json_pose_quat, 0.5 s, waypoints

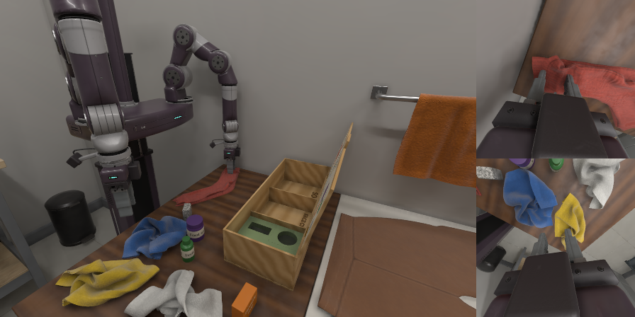R 333 -318 191, 0 0 -100, 71 -70 0, 36. L 275 272 20, 1 0 -100, 32 -95 0, 39. Base. Camera 813 -585 532, -46 79 -41, 87 50 -1
{"right": {"position": [0.333, -0.318, 0.191], "rotation": [0.000, -0.922, -0.387, -0.001], "gripper": 0.036}, "left": {"position": [0.275, 0.272, 0.020], "rotation": [0.002, 0.987, 0.163, 0.004], "gripper": 0.039}, "base": [0.000, 0.000, 0.000]}

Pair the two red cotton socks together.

{"right": {"position": [0.333, -0.319, 0.191]}, "left": {"position": [0.277, 0.269, 0.016], "rotation": [-0.003, 0.987, 0.161, 0.006], "gripper": 0.027}, "base": [0.000, 0.000, 0.001]}
